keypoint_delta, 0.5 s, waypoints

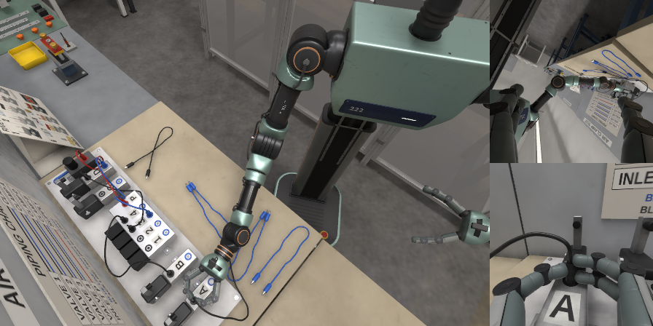R -136 884 47, -55 7 -83, -84 -5 54, 6, tips 0 -12 129, 12 9 131, -12 11 130. L 527 719 260, -83 34 43, -31 36 -88, 126, tips 0 75 145, 12 -74 147, -12 -74 147. Base. Camera 1780, 2 86 51, 100 -2 0

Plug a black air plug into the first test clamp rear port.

R498504498496499503505500497t500518486i500483489m500484490 L497501497500500501500499501 B500500500
